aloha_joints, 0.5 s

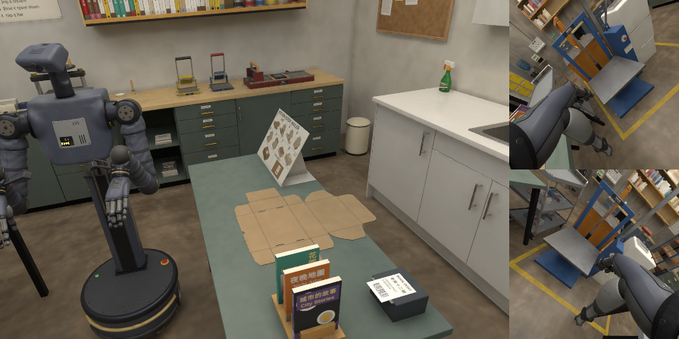R joints 12 13 -9 135 12 -98 10, 470 -176 994, 14 2 -99, 97 17 15, 96, tips 15 -12 123, 21 106 124, 4 106 125, -13 107 122, -28 104 102. L joints 11 5 -5 134 8 -100 1, 469 174 993, 14 -2 -99, -98 17 -14, 96, tips 15 12 123, 21 -106 124, 4 -106 125, -13 -107 122, -28 -104 102. Torso joints 749. Base. Camera 1522 473 1664, -87 17 -47, 22 97 -6
[0.194, 0.079, -0.092, 2.345, 0.139, -1.744, 0.019, 1.00, 0.015, 0.012, 0.123, 0.021, -0.106, 0.124, 0.004, -0.106, 0.125, -0.013, -0.107, 0.122, -0.028, -0.104, 0.102, 0.209, 0.222, -0.161, 2.348, 0.216, -1.708, 0.168, 1.00, 0.015, -0.012, 0.123, 0.021, 0.106, 0.124, 0.004, 0.106, 0.125, -0.013, 0.107, 0.122, -0.028, 0.104, 0.102, 0.749, 0.000, 0.000, 0.000]

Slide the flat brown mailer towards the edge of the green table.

[0.194, 0.079, -0.091, 2.346, 0.140, -1.745, 0.019, 1.00, 0.015, 0.012, 0.123, 0.021, -0.106, 0.124, 0.004, -0.106, 0.125, -0.013, -0.107, 0.122, -0.028, -0.104, 0.102, 0.209, 0.222, -0.161, 2.348, 0.216, -1.710, 0.169, 1.00, 0.015, -0.012, 0.123, 0.021, 0.106, 0.124, 0.004, 0.106, 0.125, -0.013, 0.107, 0.122, -0.028, 0.104, 0.102, 0.748, 0.149, 0.000, -0.008]
